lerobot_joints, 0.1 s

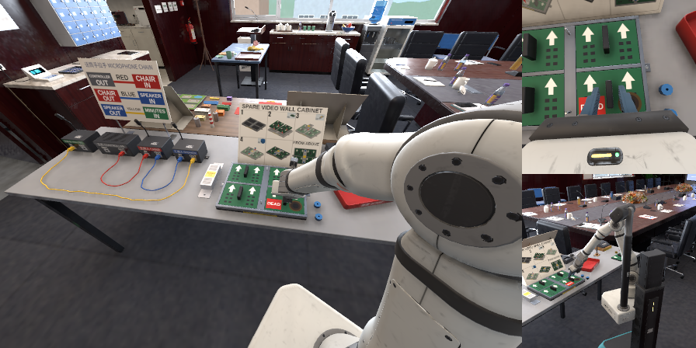R joints -52 14 129 -67 15 87, 407 356 880, 49 24 -84, 45 -89 0, 34. Torso joints 395. Base. Camera -10 195 1428, 58 39 -71, 56 -83 0
{"j1.pos": -51.7, "j2.pos": 14.2, "j3.pos": 129.5, "j4.pos": -66.6, "j5.pos": 14.5, "j6.pos": 87.4, "grip.pos": 31, "t1.pos": 395.0, "forward.pos": 0.0, "left.pos": 0.0, "turn_left.pos": 0.0}

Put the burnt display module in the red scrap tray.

{"j1.pos": -51.7, "j2.pos": 14.8, "j3.pos": 129.4, "j4.pos": -67.1, "j5.pos": 14.6, "j6.pos": 88.2, "grip.pos": 31, "t1.pos": 395.0, "forward.pos": 0.0, "left.pos": 0.0, "turn_left.pos": 0.0}
